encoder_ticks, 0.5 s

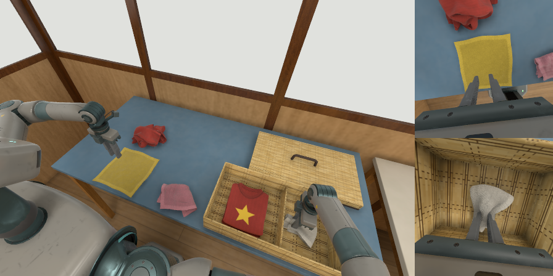R joints 99 81 -118 95 -90 70 -76, 485 -613 814, 1 0 -100, -100 0 -1, 18. L joints 83 58 -81 135 90 -95 -103, 433 267 932, 0 0 -100, 0 -100 0, 30. Torso joints 670. Base. Camera 63 -366 1658, 64 26 -72, 38 -93 1
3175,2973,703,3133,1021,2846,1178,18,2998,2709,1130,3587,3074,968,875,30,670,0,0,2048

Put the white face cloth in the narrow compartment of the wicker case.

3169,2971,700,3128,1017,2839,1178,32,2999,2708,1130,3586,3075,967,876,30,670,0,0,2048
